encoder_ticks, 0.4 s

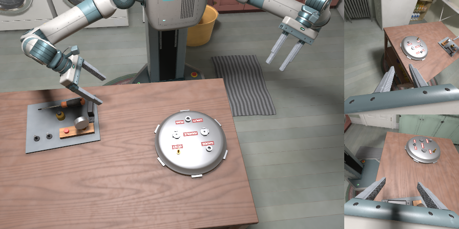R joints 20 69 9 116 -69 98 -42, 455 -398 157, 14 59 -80, 98 -21 1, 112. L joints 61 57 -20 119 -83 96 33, 554 283 262, 38 -52 -76, -45 -82 34, 52. Torso joints 578. Base. Camera 1210 -301 1109, -52 14 -85, 22 97 3
2270,2834,2146,3366,1266,3160,1574,112,2741,2695,1816,3405,1103,3138,2424,52,578,0,0,2048

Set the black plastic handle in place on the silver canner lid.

2333,2965,1995,3332,1213,3186,1458,112,2906,2701,1635,3460,1066,3265,2613,52,578,0,0,2048
